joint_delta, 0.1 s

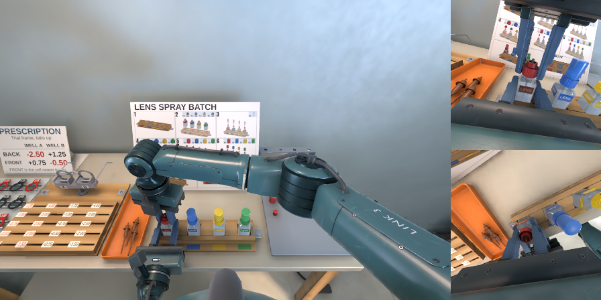R joints 71 -14 -87 65 71 -90 92, 401 157 885, -2 0 -100, -23 -97 1, 25. L joints 20 44 -86 113 -64 -79 -73, 402 158 850, 100 1 -8, 1 -100 0, 31. Torso joints 424. Base. Head 0 40. Camera 114 0 1362, 76 0 -64, 0 -100 0

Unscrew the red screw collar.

R515503478503524519240492 L499499499497497500505490 T501 B500500500 E499500
